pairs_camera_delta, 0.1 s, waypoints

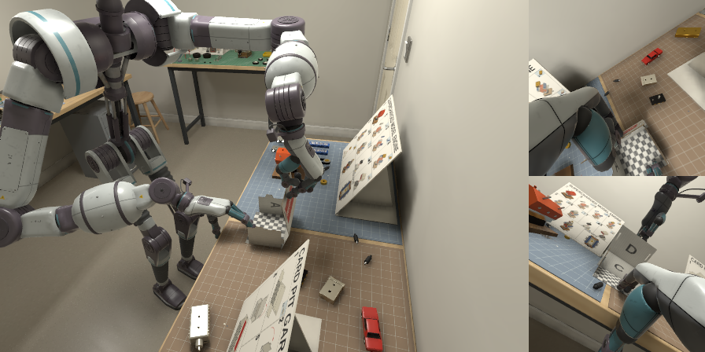R -97 178 989, 47 78 41, 84 -26 -48, 119, tips 21 -14 152, 30 124 155, 6 130 155. L 72 46 845, -35 71 61, -91 -42 -4, 0, tips 30 -54 100, 26 -59 153, 8 -54 93. Base. Camera 702, -4 -81 -58

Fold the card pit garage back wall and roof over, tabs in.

R: position x=+0 y=+7 z=+5 rotation rx=+0.4 ry=-1.1 rz=+1.7 grip=-13 thumb thumb_x=+0 thumb_y=+0 thumb_z=+0 index index_x=+1 index_y=-12 index_z=+3 | L: position x=-25 y=+4 z=+8 rotation rx=+1.0 ry=+2.7 rz=+2.8 thumb thumb_x=+0 thumb_y=+0 thumb_z=+1 index index_x=-1 index_y=+0 index_z=+0 middle middle_x=+0 middle_y=+0 middle_z=+0 | base forward=+0 left=+0 turn_left=+0.0
